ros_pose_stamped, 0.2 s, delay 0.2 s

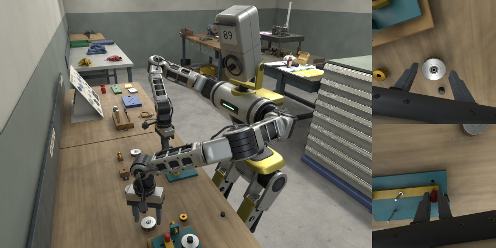R 336 -167 55, 0 0 -100, 0 -100 0, 15. L 556 172 33, 0 0 -100, 80 -61 0, 64. Base. Camera 745 778 690, -43 -78 -44, -87 49 0
right_pose: {position: {x: 0.3356, y: -0.1667, z: 0.0547}, orientation: {x: -1.000, y: 0.001, z: 0.001, w: 0.001}}
right_gripper: {position: 0.0146}
left_pose: {position: {x: 0.5556, y: 0.1720, z: 0.0334}, orientation: {x: -0.896, y: -0.444, z: 0.002, w: 0.001}}
left_gripper: {position: 0.0637}
base: {forward: 0.0000, left: 0.0000, turn_left: 0.000}

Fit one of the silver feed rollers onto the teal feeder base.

right_pose: {position: {x: 0.3357, y: -0.1664, z: 0.0441}, orientation: {x: -1.000, y: 0.001, z: 0.001, w: 0.001}}
right_gripper: {position: 0.0004}
left_pose: {position: {x: 0.5556, y: 0.1721, z: 0.0220}, orientation: {x: -0.896, y: -0.444, z: 0.002, w: 0.001}}
base: {forward: -0.0002, left: 0.0000, turn_left: 0.000}
